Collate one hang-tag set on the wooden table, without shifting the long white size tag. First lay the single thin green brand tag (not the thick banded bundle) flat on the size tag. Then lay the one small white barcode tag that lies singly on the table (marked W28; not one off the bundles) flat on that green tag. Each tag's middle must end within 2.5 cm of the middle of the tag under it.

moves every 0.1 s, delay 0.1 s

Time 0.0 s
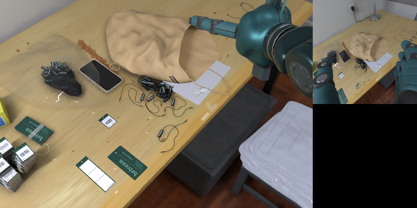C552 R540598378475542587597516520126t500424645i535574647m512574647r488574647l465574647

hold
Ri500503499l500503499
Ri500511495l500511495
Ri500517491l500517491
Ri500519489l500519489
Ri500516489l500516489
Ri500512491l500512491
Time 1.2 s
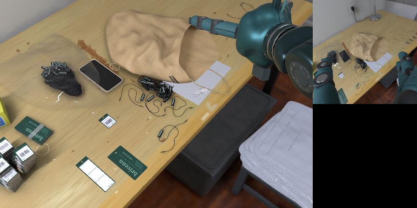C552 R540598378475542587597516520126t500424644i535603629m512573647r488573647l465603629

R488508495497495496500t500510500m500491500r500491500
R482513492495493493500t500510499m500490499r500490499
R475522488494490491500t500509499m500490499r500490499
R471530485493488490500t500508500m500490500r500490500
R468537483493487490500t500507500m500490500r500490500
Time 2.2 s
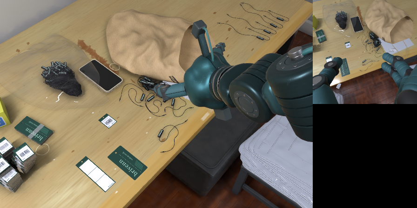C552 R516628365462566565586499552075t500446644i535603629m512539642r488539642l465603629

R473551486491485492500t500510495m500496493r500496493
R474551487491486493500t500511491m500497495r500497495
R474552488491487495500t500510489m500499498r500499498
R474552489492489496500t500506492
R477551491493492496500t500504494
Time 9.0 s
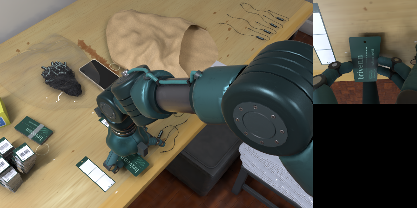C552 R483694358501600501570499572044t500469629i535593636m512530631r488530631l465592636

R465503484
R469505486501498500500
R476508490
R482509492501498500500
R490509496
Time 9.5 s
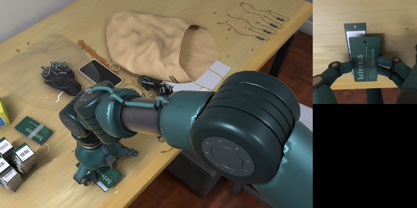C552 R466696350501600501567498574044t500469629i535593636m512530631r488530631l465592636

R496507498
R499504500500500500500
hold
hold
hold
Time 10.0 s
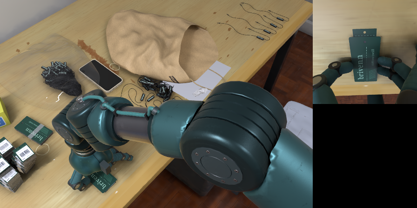C552 R464699349501600502567498575044t500469629i535593636m512530631r488530631l465592636

R500501500t500501500m500499500r500499500
R500502500t500499500m500499500r500499500
R500500500m500501500r500501500
R500496500
R500490500t500498500m500502500r500502500
R500487500t500497501i500504498m500502501r500502501l500504498
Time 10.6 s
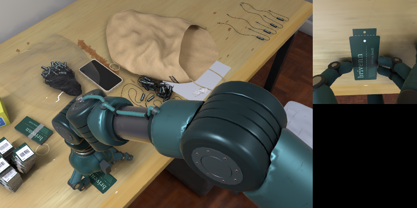C552 R464698349501600502567498575045t500468629i535593636m512531631r488531631l465593636

R500490500i500506496m500501500l500506496
Rt500498500i500506495r500501500l500507495
Ri500504497l500505496
Ri500503498l500504497
Ri500504496
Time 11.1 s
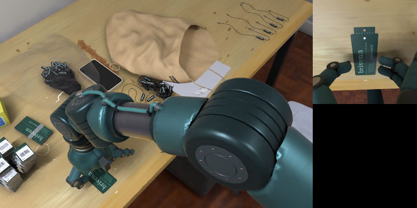C552 R464695349501600502567498575049t500466629i535599632m512532631r488533631l465600631

R500498502500496500500t500503499m500497499r500496499l500501499
R501494505500489500500t500502500i500502498m500498500r500497500
R502492514500480500500t500509498i500501499m500493498r500492498l500498502
R503491525499471499500t500501500i500504496m500499500r500499500l500502498
R504493536499465499500t500501500i500503498
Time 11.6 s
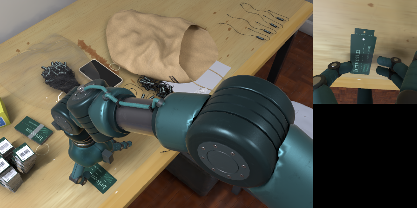C552 R464692353501600502551498586040t500469628i535598633m512528630r488527630l465600632

R504496542499462500500
R504499546499462500500i500504496r500501500l500503497
R504501546499462500500
R504503545499463500500
R505504545499462500500
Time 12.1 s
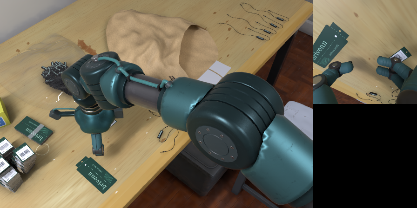C552 R466691374501600501488500599042t500469628i535602629m512529630r488529631l465600631

R504506541499462500500
R503506534499462501500
R502507524499467500500
R502506515500474500500
R501505508500483500500
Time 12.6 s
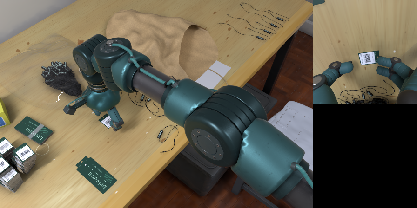C552 R468694391501600499433501574042t500469628i535603629m512529630r488529630l465600631

hold
hold
hold
hold
R499497499499504503500
R498494498499509506500
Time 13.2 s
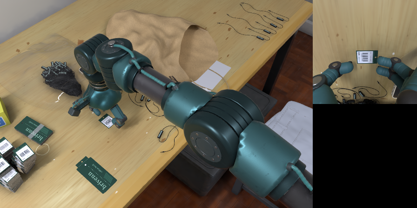C552 R468695392501600499425501567042t500469628i535603629m512529630r488529630l465600631

R496491493497516510500
R493491485496520512500
R491492480495523514500
R488493476495523515500
R488495476495524515500
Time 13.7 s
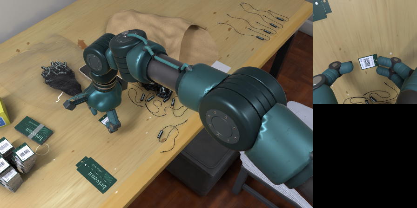C552 R465691387484599497446494584042t500469628i535603629m512529630r488529630l465600631

R487497475495523515500
R487499475495523515500
R487500476495523515500
R489501479495523515500
R492503483496522514500
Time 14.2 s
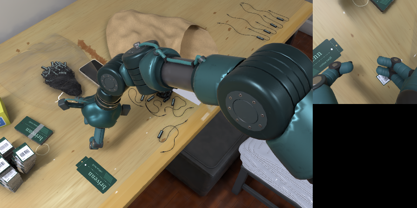C552 R459690376461592500482492598042t500469628i535603629m512529630r488529630l465600631

R496504490497518511500
R497503493497513508500
R499502497498507505500
hold
hold
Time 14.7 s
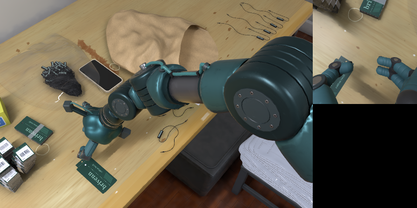C552 R455691370445583509515499599042t500469628i535603629m512529630r488529630l465600631

R499500500
hold
R500503500
R501508500
R501512500
R500511500
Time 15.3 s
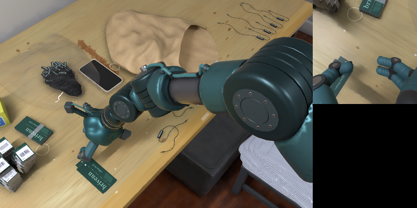C552 R455692370445583509515498599042t500469628i535603629m512529630r488529630l465600631

R501508498
R503503494
R505501490l500502498
R506501488
R505501491l500502498
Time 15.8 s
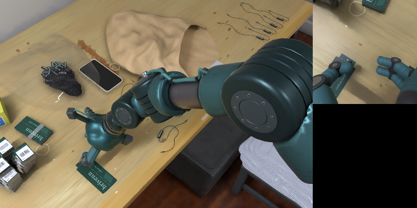C552 R456695368445583510514498599042t500469628i535603629m512529630r488529630l465601630

hold
R501501499l500502498
Rl500502497
hold
R500500500l500502497
R500498501500498498500
R500495502501494496500l500503496
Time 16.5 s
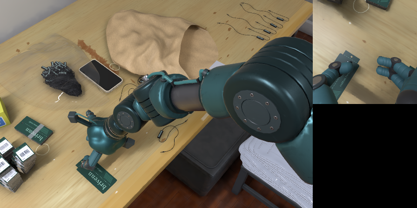C552 R457695366445583510514498599042t500469628i535603629m512529630r488529630l465602630

R502492507502487492500l500503496
R506489514503481489500l500502498
R509490521504478487500
R510493524504477486500l500502498
R511498526504477486500
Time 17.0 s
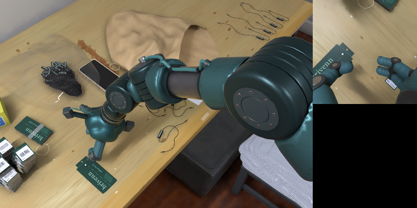C552 R460692371456590502490493599042t500469628i535603629m512529630r488529630l465600631

R512499527504477486500
R511502526505477486500
R511504526505477485500l500502498
R509506523505477485500
R508507519505477485500
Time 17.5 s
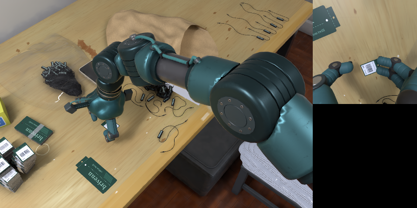C552 R466692383480598496450493586042t500469628i535603629m512529630r488529630l465599632

R504506511504480488500
R502506506503485490500l500503498
R500504503502491494500
Rl500504496
R500500500501499499500
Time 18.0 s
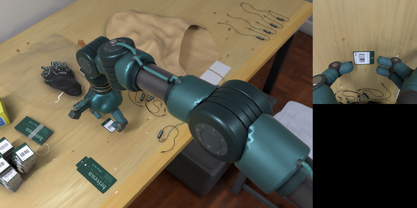C552 R469694389499600498426501568042t500469628i535603629m512529630r488529630l465599632

hold
hold
R502506500500501500500
R503511499
R503513499
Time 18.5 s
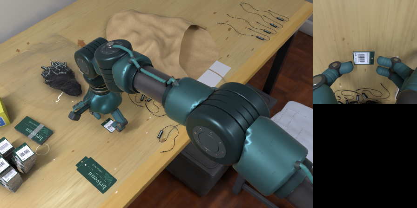C552 R469695389501600499425501566042t500469628i535603629m512529630r488529630l465603629

R500511500
R500511500
R500511500
R501509500m500500501l500499501
hold
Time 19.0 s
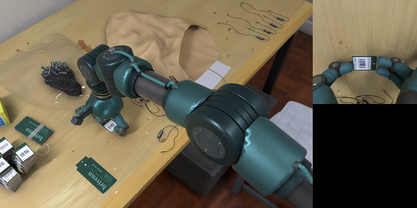C552 R469700389500600500426501567041t500469628i535603629m512529630r488529630l465603628

Rr500501502
Rm500501502l500499501
hold
Rt500503501m500499502r500499502
Rt500505500m500496501r500496501
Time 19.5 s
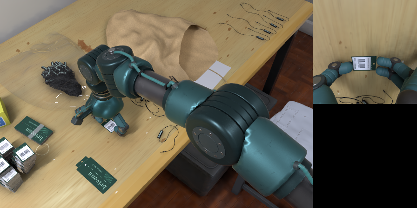C552 R469700389500600500426500567042t500469628i535603629m512528629r488528629l465603629

hold
Rm500496501r500496501
Rt500501500i500499501m500500501r500500501
Ri500496503m500499501r500499501l500495504
R502507499i500495504m500499500r500499500l500494505
R502503499t500502500i500495504
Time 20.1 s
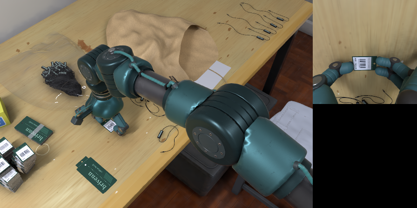C552 R469700390500600500426500567039t500470628i535601630m512527630r488527630l465602630

R502498498l500494505
R502494499
R501492499i500496503l500494505
R500490500i500496503m500498500r500498500l500494505
R500491500i500496503l500494504
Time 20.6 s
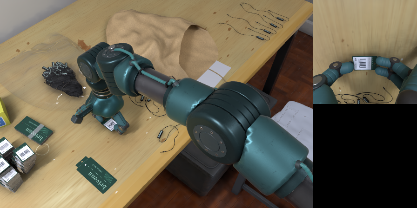C552 R470698389501600499426501567039t500470628i535596634m512527630r488527630l465596635

R500494500l500497502
Ri500497503
Ri500497502l500499500
hold
hold
R499500498
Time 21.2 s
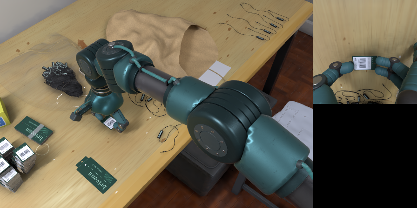C552 R470695389501600499426501567038t500470628i535590638m512527630r488527630l465590638

R499499495
R499498488
R498496481t500502500
R496496473501500501500m500499500r500499500
R495496466i500512491m500498500r500498500l500512491
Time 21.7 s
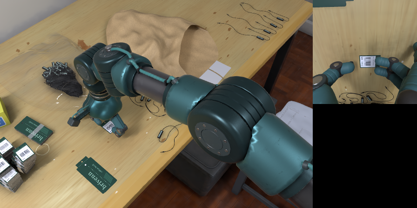C552 R469695384501600499426501567036t500472628i535590638m512525630r488525630l465590638

R495497460t500505500m500496500r500496500
R495498458m500496501r500496501l500510493
R495499458m500496501r500496501
R495501459501500501500t500504500m500495500r500495500
R496502470m500495500r500495500
